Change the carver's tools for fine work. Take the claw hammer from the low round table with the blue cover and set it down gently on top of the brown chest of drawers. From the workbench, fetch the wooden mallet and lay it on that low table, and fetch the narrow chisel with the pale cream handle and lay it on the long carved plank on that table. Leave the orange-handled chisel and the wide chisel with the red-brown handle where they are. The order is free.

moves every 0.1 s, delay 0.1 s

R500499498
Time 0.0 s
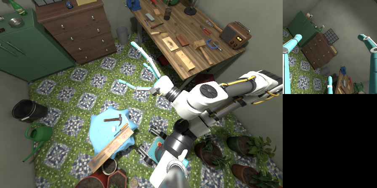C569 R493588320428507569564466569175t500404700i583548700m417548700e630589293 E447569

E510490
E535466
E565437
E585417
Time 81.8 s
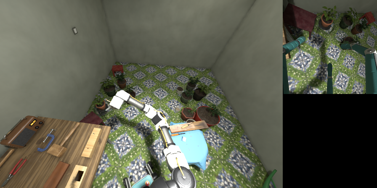C550 R433697378467582547576494564099t500415700i536521700m464521700e535678332 E472550

B488521546
B485526559
B482530569
B480532574
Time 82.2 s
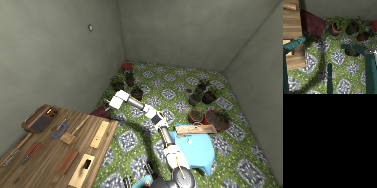C550 R431697376466582547576495564099t500415700i536521700m464521700e533678331 E472550

B479532576
B479531575
B481528570
B483525561
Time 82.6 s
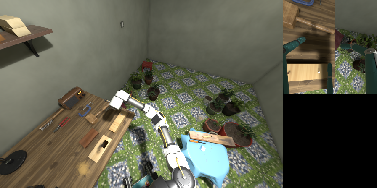C550 R433697377467582547576494564099t500415700i536521700m464521700e536678333 E472550

B487521550
B491515536
B495508520
hold
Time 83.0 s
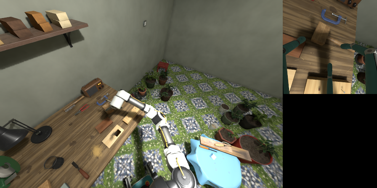C550 R435697378467582547576494564099t500415700i536521700m464521700e539678334 E472550

hold
hold
hold
hold
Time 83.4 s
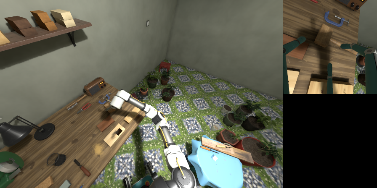C550 R434697378467582547576494564099t500415700i536521700m464521700e537678333 E472550

hold
R495506502
R491515507500499500500
R485528515500498500500
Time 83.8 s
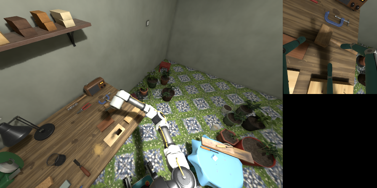C550 R433697378467582547576494564099t500415700i536521700m464521700e536678333 E472550

R480538520500497500500
R476545525500496500500
R474550526501496500500
R473551527501496500500
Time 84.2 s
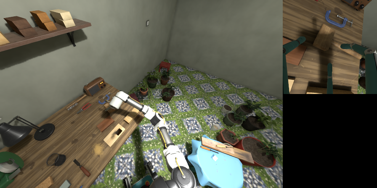C550 R428708384466582545575495566099t500415700i536521700m464521700e533682331 E472550

R475550526
R478543523e476512490
R483536519
R488527514
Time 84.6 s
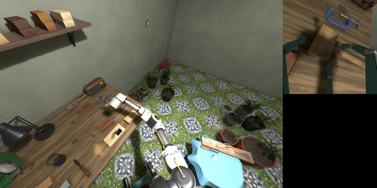C550 R419725393464582544572494569099t500415700i536521700m464521700e527686328 E472550

R491519509
R493514507
R494511505
R496507503
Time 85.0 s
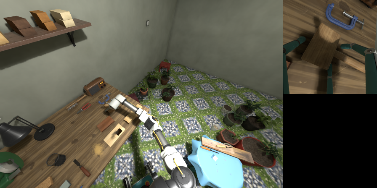C550 R416733397464582545572494569099t500415700i536521700m464521700e522687326 E472550

hold
hold
R500499499
hold
hold
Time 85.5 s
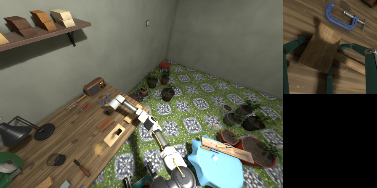C550 R415735398464582545572494569099t500415700i536521700m464521700e521687326 E472550

Rt500516502i486492501m514492501
Rt500525504i489493502m512493502
Rt500525502i488493501m512493501
Rt500525501i487492500m514492499
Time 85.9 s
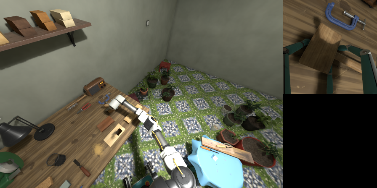C550 R415735398464582545572494569074t500431702i526517701m475515702e521688326 E472550

Rt500525500i488489499m514490498
Rt500525500i491486499
Rt500525500i496487499m505489499
Ri497487499m503488499
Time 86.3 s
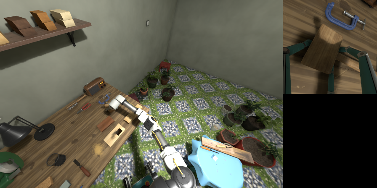C550 R415736398464582545572494569067t500435702i522519703m480517703e521688326 E472550

Rm502488499
Ri498486499m502488499
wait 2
R499493498
R499486498
R499475498
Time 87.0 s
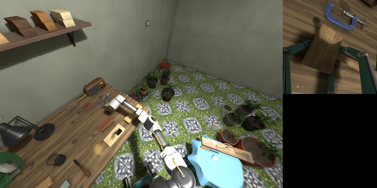C550 R415735398464582545572494569068t500435702i523519704m479518704e521687326 E472550

R500464498
R505452497
R511443496
R524441493e517483510
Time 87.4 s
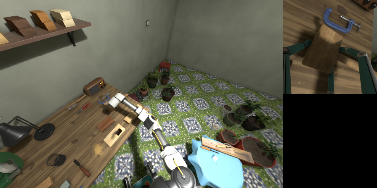C550 R415727398464582545572494569068t500435702i522519704m478518704e521683327 E472550

R537445490500502499500
R550458486
R557469485500503499500
R563480484500504500500
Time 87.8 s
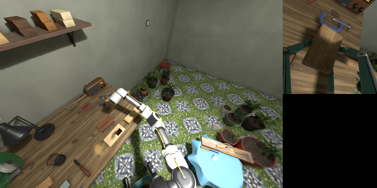C550 R425709396465582545573494568068t500435702i522519704m478518704e530679331 E472550

R565487483499504500500
R566491483499504499500e556512501
R566494482499504499500
R566495483500505499500
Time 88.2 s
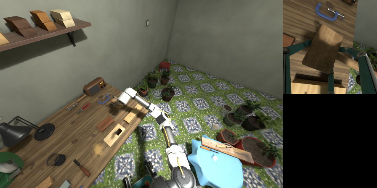C550 R446705391466582546576494565068t500435702i522519704m478518704e548681333 E472550

R566496483500505499500
R566495483500505499500
R566495483499504499500
R566495483499504499500
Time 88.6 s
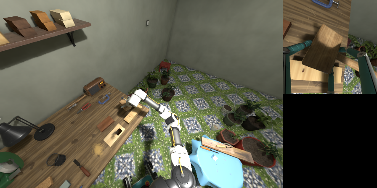C550 R468704386469582548579494561068t500435702i522519704m478518704e567684331 E472550

R566495483499504499500
R566495482500504499500
R565495483500504499500
R561495484
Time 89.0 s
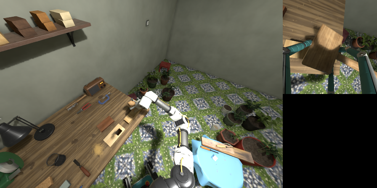C550 R490703381472583549582494557068t500435702i522519704m478518704e587683326 E472550

R555495485500503499500
R543496488
R531496491e530493481
R517497494
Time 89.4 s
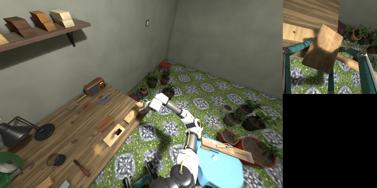C550 R508702377474583550584494555068t500435702i522519704m478518704e604679317 E472550

hold
hold
hold
hold
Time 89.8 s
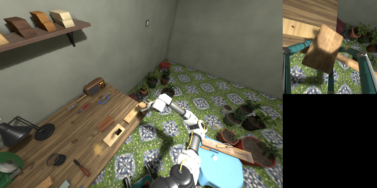C550 R512702376474583550584494554068t500435702i522519704m478518704e608678315 E472550

B498498495
B494495485
B489491474
B484488463
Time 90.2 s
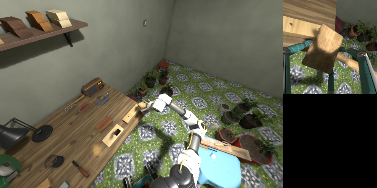C550 R513702376474583549584493554068t500435702i522519704m478518704e608678316 E472550

B479485453
B475482444
B472480436
B469479429
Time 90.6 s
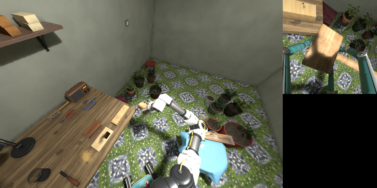C550 R514702376474583549584494554068t500435702i522519704m478518704e605678317 E472550

B466478423
R499496497 B463477419
B462476417
B462475416
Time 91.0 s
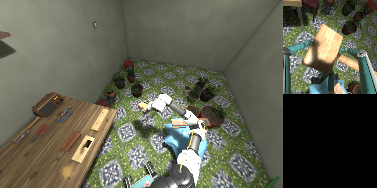C550 R513702376474583549584494554068t500435702i522519704m478518704e603678318 E472550

B463475416
B464476418
B465477422
B467479427
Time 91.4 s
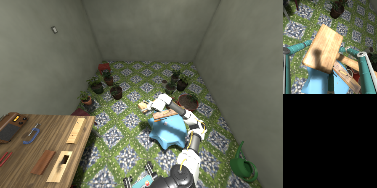C550 R512702376474583549584494554068t500435702i522519704m478518704e602678318 E472550

B470480433
B474482440
B479485449
B483488459
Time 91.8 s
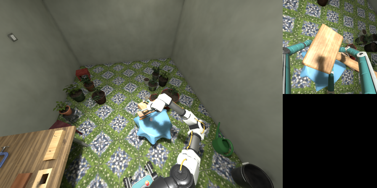C550 R512702376474583549584494554068t500435702i522519704m478518704e603678317 E472550

B487491470
B492494481
hold
hold
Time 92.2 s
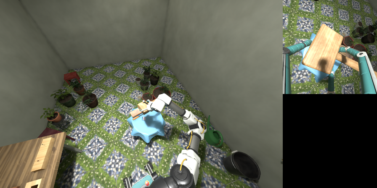C550 R511702376474583550584494554068t500435702i522519704m478518704e605678315 E472550

hold
hold
hold
hold
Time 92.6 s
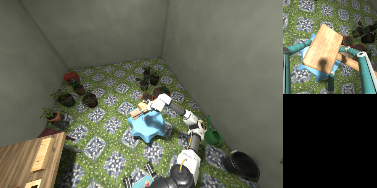C550 R512702376474583550584494554068t500435702i522519704m478518704e608678315 E472550

hold
hold
hold
R500507498
R501519498
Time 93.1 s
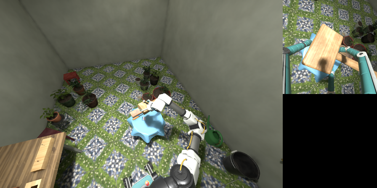C550 R513702376474583549584494554068t500435702i522519704m478518704e608678315 E472550

R501537497
R502551498
R502561497501501500500
R502567497
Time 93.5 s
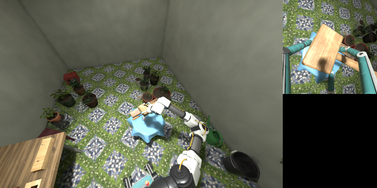C550 R513715376474583550584494554068t500435702i522519704m478518704e611680312 E472550

R502569496
R503569497501501501500
R503569497
R503569497
